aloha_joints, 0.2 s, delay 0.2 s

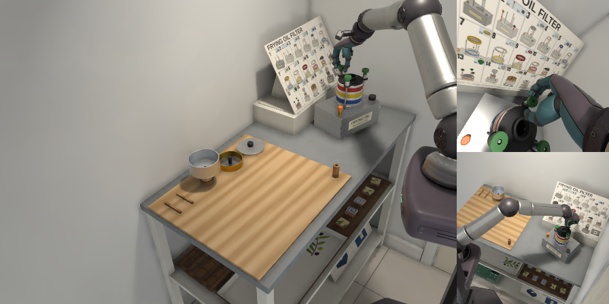R joints 61 58 -2 52 21 37 -32, 447 -615 1108, -2 1 -100, 74 -67 -2, 31, tips 15 24 124, 24 70 125, 6 70 125, -10 41 66, -21 39 60. Torso joints 835. Base. Camera 198 854 1769, 39 -71 -59, -90 -42 -8
[1.061, 1.006, -0.034, 0.914, 0.362, 0.653, -0.557, 0.33, 0.015, 0.024, 0.124, 0.024, 0.070, 0.125, 0.006, 0.070, 0.125, -0.010, 0.041, 0.066, -0.021, 0.039, 0.060, 0.835, 0.000, 0.000, 0.000]

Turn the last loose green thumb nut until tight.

[1.217, 1.168, 0.226, 0.608, 0.367, 1.011, -1.093, 0.26, 0.015, 0.030, 0.124, 0.024, 0.070, 0.125, 0.006, 0.070, 0.125, -0.010, 0.041, 0.066, -0.021, 0.039, 0.060, 0.835, 0.000, 0.000, 0.000]
